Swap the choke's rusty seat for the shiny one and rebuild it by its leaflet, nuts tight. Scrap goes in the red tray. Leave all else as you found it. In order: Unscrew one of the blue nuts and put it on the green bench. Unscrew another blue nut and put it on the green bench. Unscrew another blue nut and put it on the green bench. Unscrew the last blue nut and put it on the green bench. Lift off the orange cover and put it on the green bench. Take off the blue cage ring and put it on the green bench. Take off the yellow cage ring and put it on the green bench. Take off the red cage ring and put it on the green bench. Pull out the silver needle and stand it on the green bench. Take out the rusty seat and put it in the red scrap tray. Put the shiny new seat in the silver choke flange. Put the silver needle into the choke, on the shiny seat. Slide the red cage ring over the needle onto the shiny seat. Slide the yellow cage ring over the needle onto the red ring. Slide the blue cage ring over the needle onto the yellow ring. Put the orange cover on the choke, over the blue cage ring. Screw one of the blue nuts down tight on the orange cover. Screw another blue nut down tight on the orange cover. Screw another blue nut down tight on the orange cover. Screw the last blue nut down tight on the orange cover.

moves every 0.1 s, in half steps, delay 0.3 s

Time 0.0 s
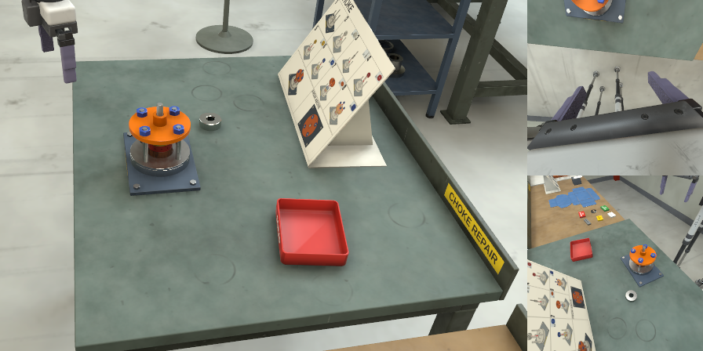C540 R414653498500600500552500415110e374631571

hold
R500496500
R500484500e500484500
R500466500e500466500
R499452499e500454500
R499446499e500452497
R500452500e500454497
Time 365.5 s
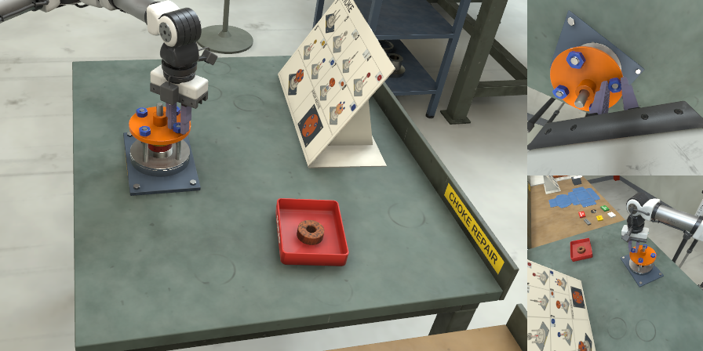C540 R465701524500600500575500434021e398650584

R500500500500618500500
R500500500500610500510
R500500500500572500500
hold
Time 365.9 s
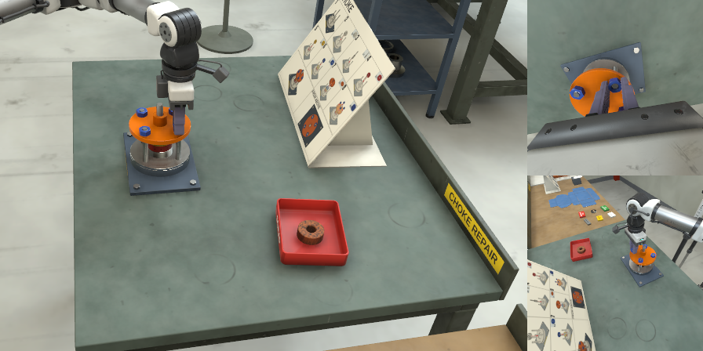C540 R465701524500600500508500400021e399652584

hold
R500500500500500500500
hold
R500500500500492500500
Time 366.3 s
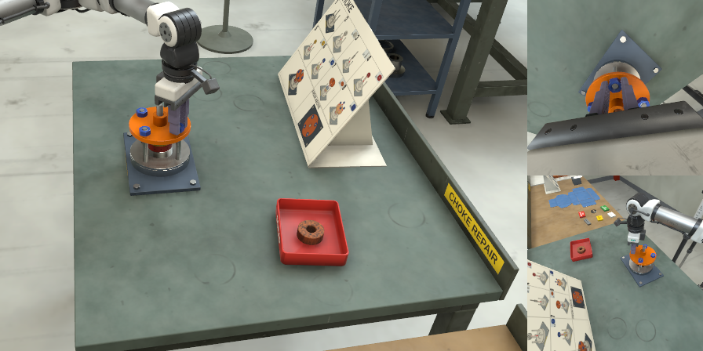C540 R465701524500600500456500410028e399653584

R500500500500452500500e499502501
R500500500500408500500
R500500500500386500500
R500500500500380500500
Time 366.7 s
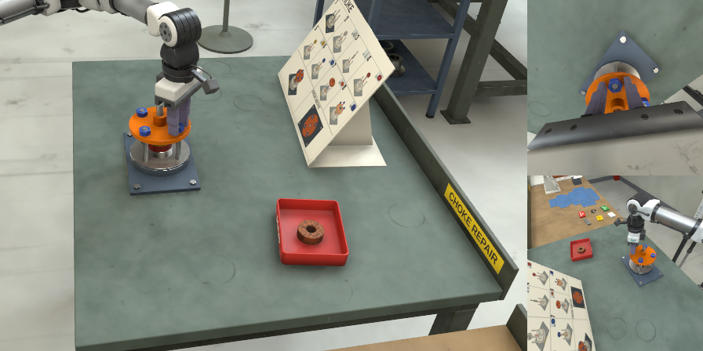C540 R465701524500600500458500409031e399652584

R500500500500380500500
R500500500500380500500e499498501
R500500500500380500500
R500500500499380499500
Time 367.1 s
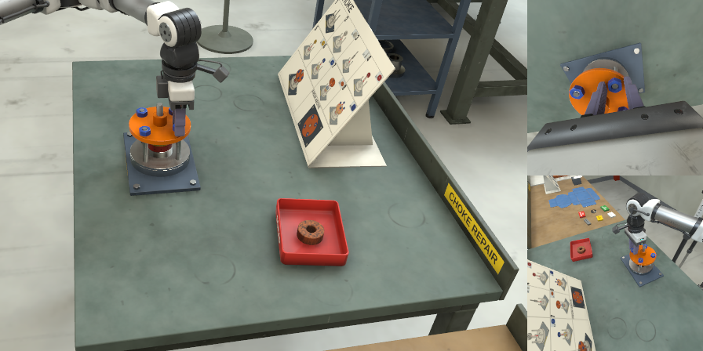C540 R465701524500600500542500409031e398650584

R500500500499382499500
R500500500500382500500
R500500500499380501500
R501500499499380501500
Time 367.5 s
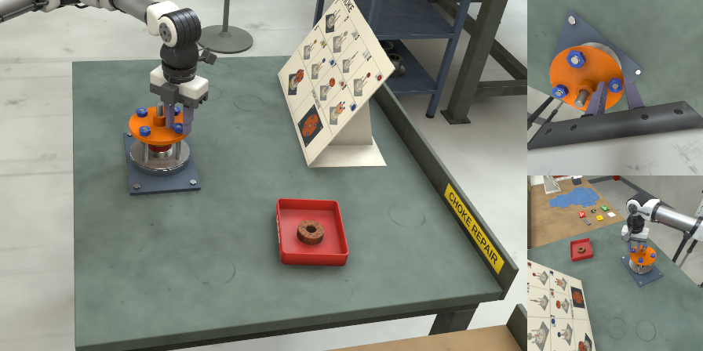C540 R465701524501600500596500474031e398649585

R500500500500380500500
R500500500500380500500
R500500500500380500500
R500500500500382500500
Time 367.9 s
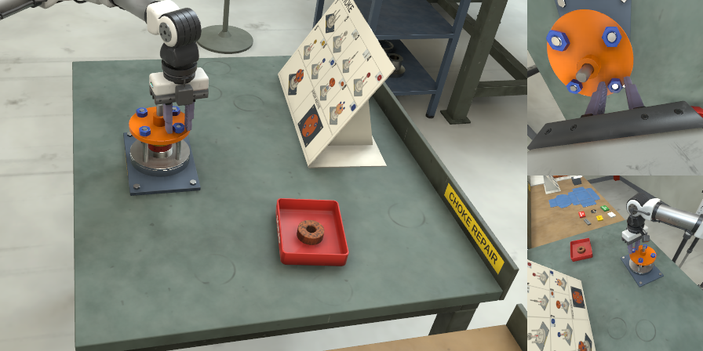C540 R466701524500600500582500557031e398646584

R500500500500382500500e499488499
R500500500500380500500
R500500500500380500500
R500500500500380500500
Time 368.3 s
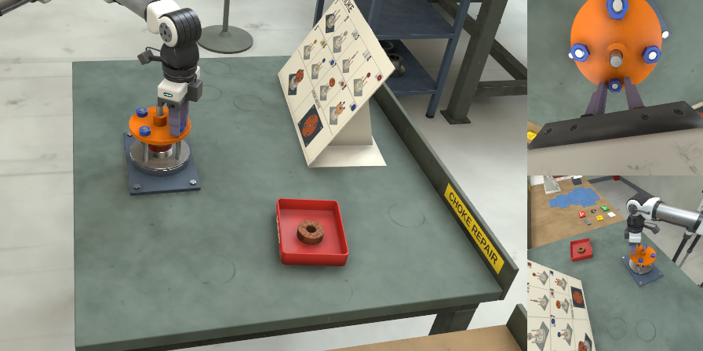C540 R465701524500600500510500600031e397642584

R500500500500382500500
R500498500500382500500
R500500500500380500500
R500500500500388500469e497484497
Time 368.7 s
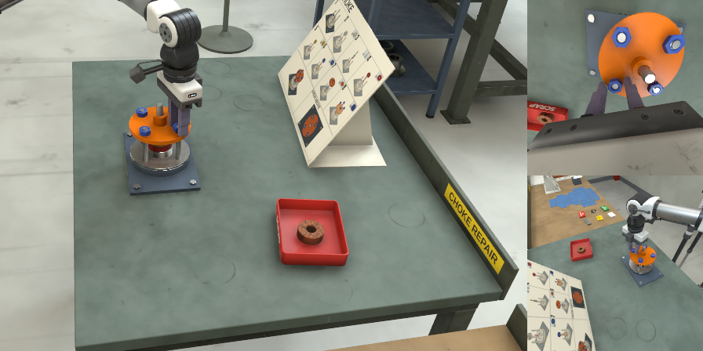C540 R465701524500600500430500571031e397638583

R500500500499428501500
hold
R500500500500496500500
hold
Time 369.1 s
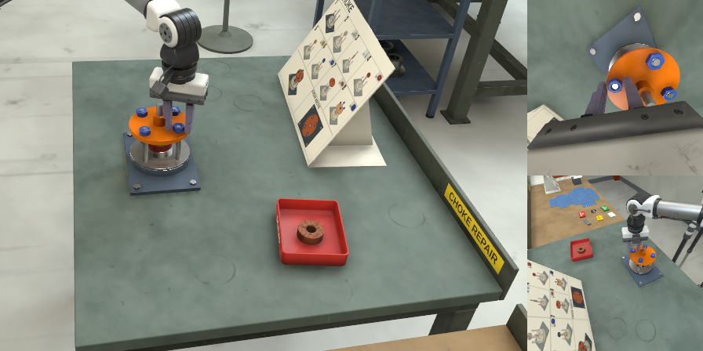C540 R465701524500600500400500498031e397635582

hold
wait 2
R500500500500548500500
R500500500500598500500
R500500500500618500500
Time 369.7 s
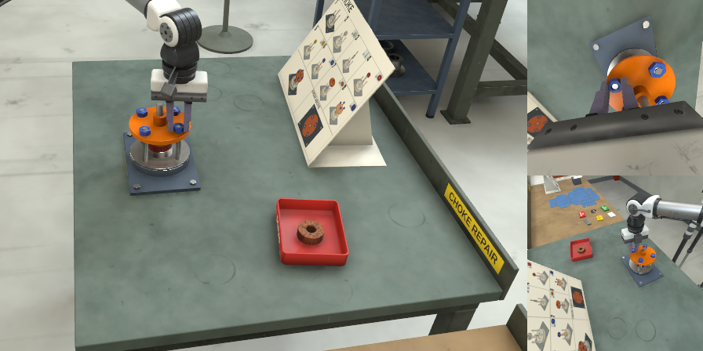C540 R465701524500600500400500493021e397635582

R500500500499618499500
R500500500499620499500
R500500500500620500500
R500500500499620499500
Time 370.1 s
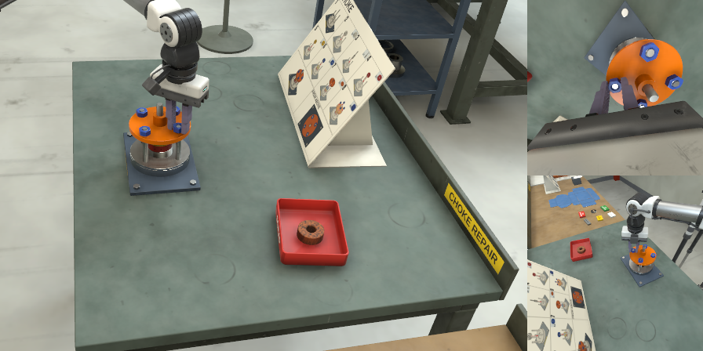C540 R465701524499600500417499556021e397638583

R500500500499620499500
R500500500500620500500
R500500500500620500500e503524503
R500500500499620499500
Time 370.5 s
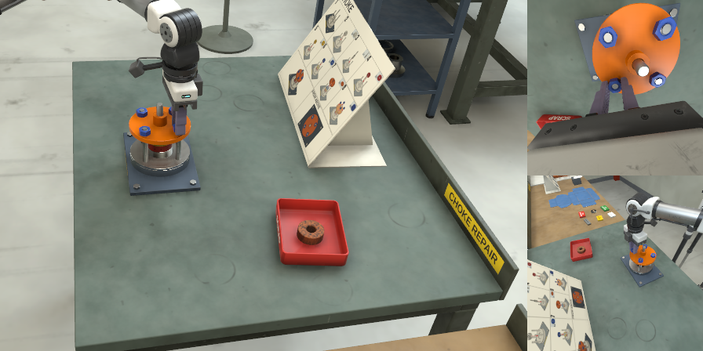C540 R465701524500600500479500598021e397641584

R500500500499620499500
R500500500500618500500
R500500500500618500500
R500500500499620499500
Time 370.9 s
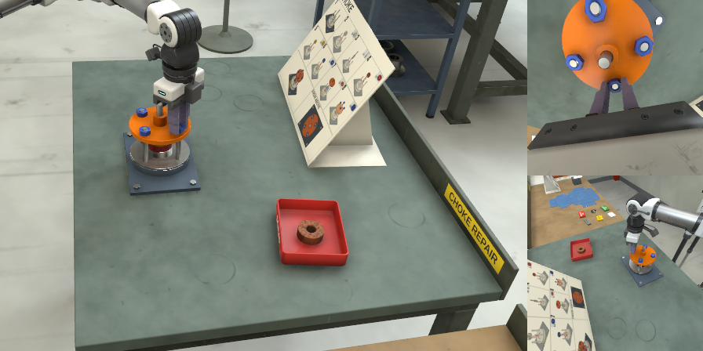C540 R465702524500600500570500571021e398647584

R500500500500620500500
R500500500500620500500
R500500500499620499500
R500500500500620500500
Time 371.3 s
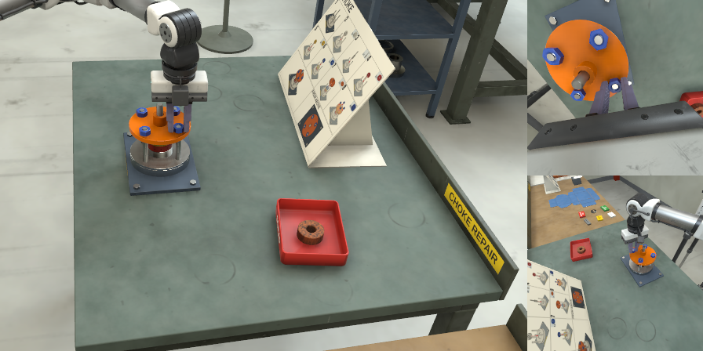C540 R465702524500600500600500504021e398648584

R500500500500620500500
R500500500499620499500e503520500
R500500500499620499500
R500500500499620499500
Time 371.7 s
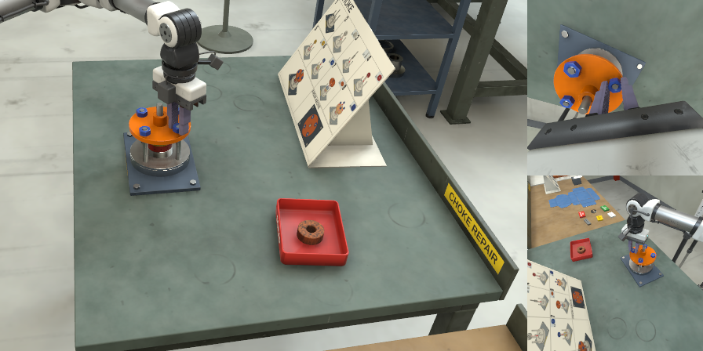C540 R465702524500600500558500419021e398651584

R500500500500610500510
R500500500500570500500
R500500500499528499500
hold
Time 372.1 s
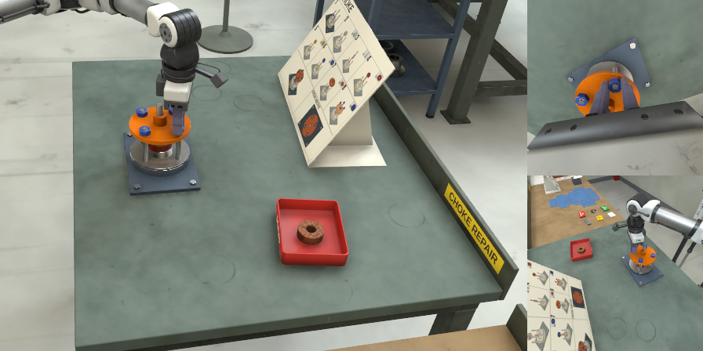C540 R465702524500600500486500401021e399653585

R500500500500500500500
hold
R500500500500492500500
R500500500500450500500
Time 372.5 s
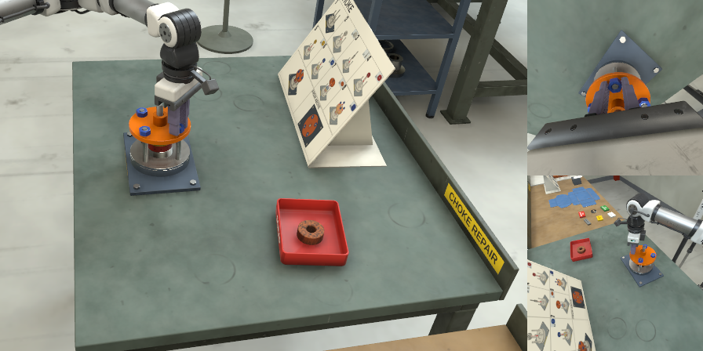C540 R465702524500600500455500411030e399653585

R500500500500406500500
R500500500500386500500
R500500500500382500500
R500500500500380500500
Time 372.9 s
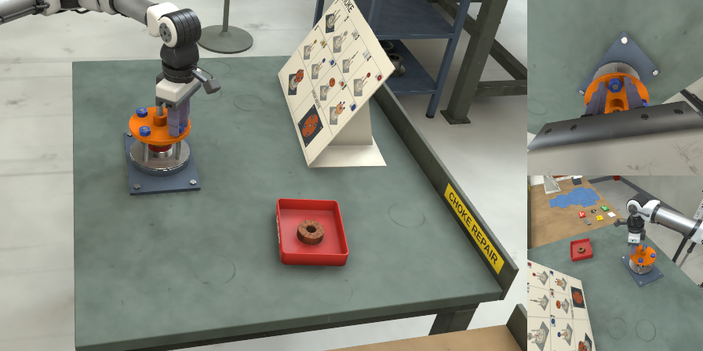C540 R465702524500600500478500402031e399652585

R500500500500380500500
R500500500499380501500e499498499
R500500500499380501500
R500500500500382500500
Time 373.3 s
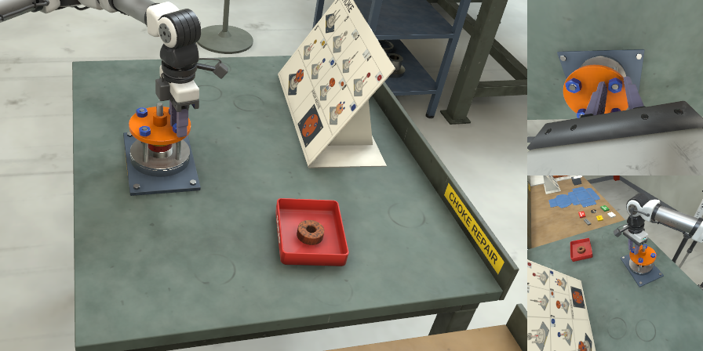C540 R465702524500600500551500414031e398651585

R500496500500382500500
R500500500500380500500
R500500500500380500500
R500500500500380500500e500492500
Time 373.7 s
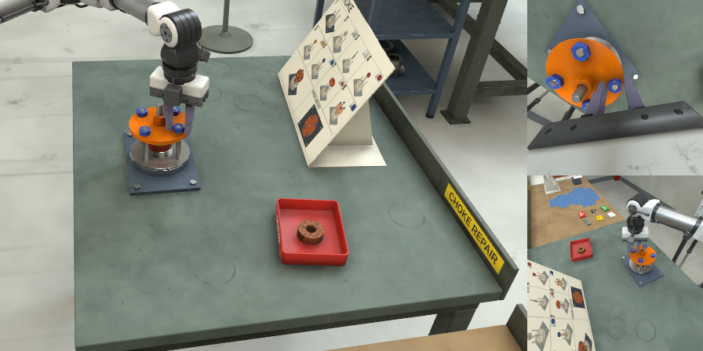C540 R466702524500600500599500484031e398649584

R500500500500380500500
R500500500500382500500
R500502500500382500500
R500500500500380500500
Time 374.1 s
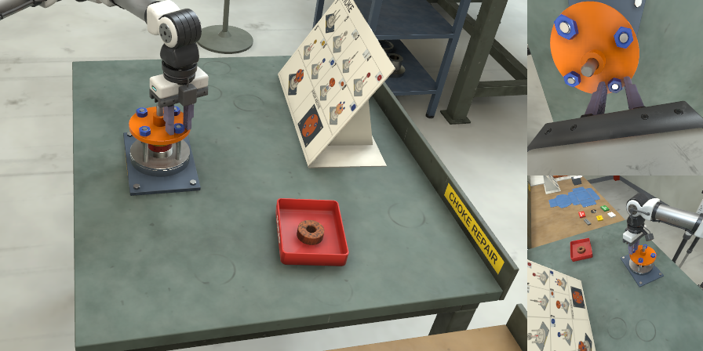C540 R465701524500600500568500573031e398646584

R500500500500380500500
R500500500500380500500
R500500500500380500500
R500500500500382500500e497484497
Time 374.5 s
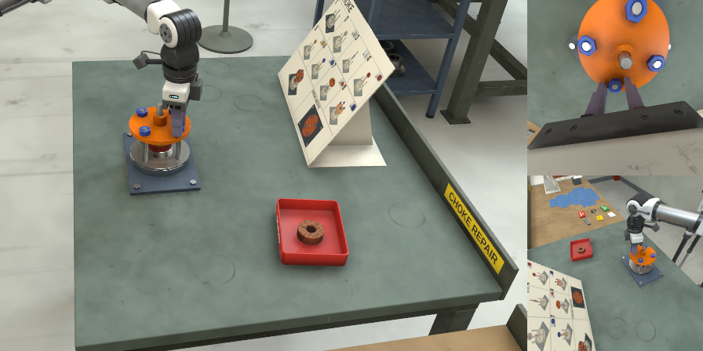C540 R465702524500600500499500600031e398643584

R500500500500382500500
R500500500500380500500
R500498500500388500469
R499498499500430500500
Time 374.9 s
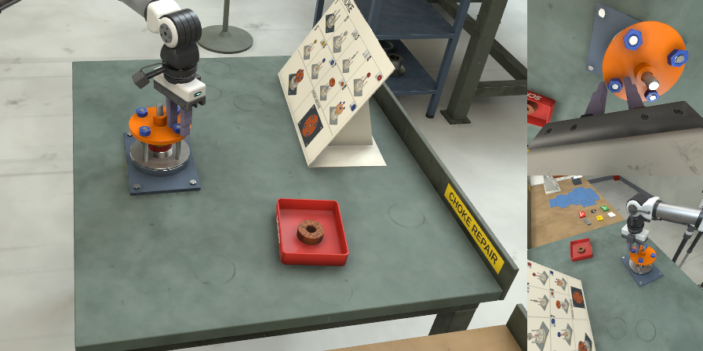C540 R465702524500600500423500564031e397639583

R500500500500474500500
hold
hold
R500500500500500500500
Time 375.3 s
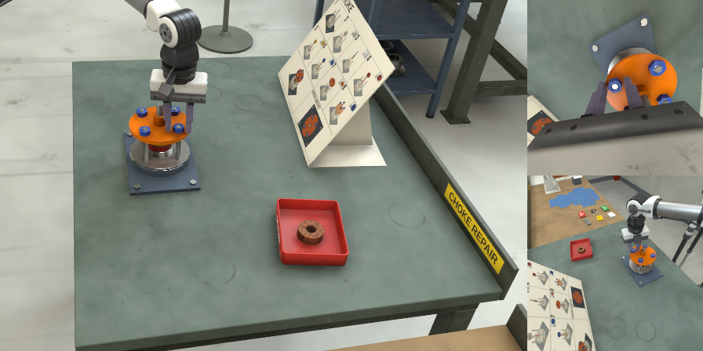C540 R465702523500600500400500494031e397635582

hold
hold
R500500500500548500500
R500500500500596500500e503524506
R500500500500618500500
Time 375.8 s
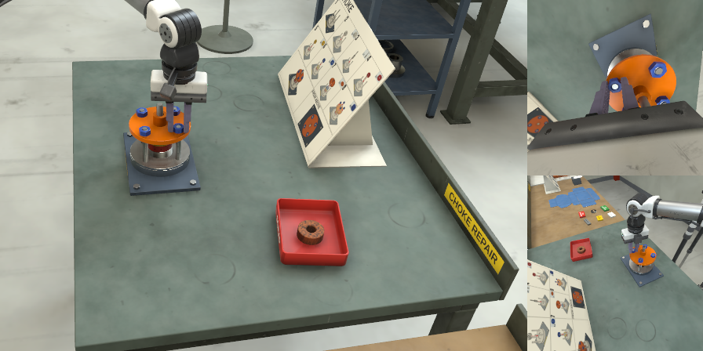C540 R465702524500600500400500494021e397635582

R500500500500620500500
R500500500500620500500
R500500500500618500500
R500500500500618500500
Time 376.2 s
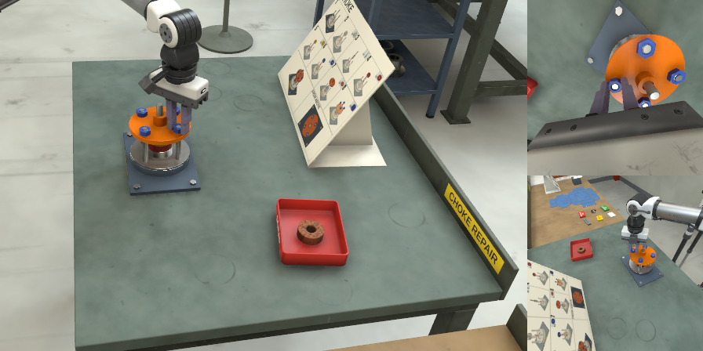C540 R465702524500600500417500557021e397638583

R500500500500620500500
R500500500500620500500
R500500500500620500500
R500500500500620500500e503524503
